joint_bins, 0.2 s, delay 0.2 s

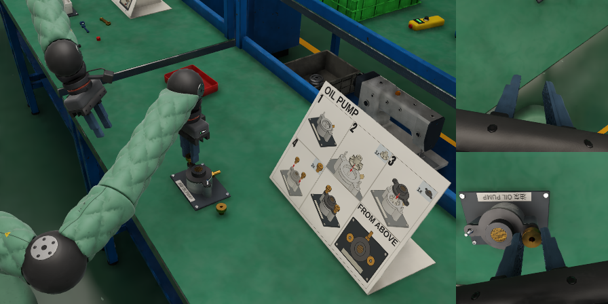R joints 90 50 -77 96 -89 103 -156, 816 -317 76, 0 -1 -100, -37 93 0, 25. L joints 130 12 -111 112 107 -56 -124, 618 -198 136, 26 -21 -94, -62 -78 0, 32. Torso joints 469. Camera 536 -1366 966, 27 73 -63, 94 -35 -1

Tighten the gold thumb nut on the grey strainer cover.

127 128 129 128 128 129 204 0 128 128 128 128 128 128 128 73 128
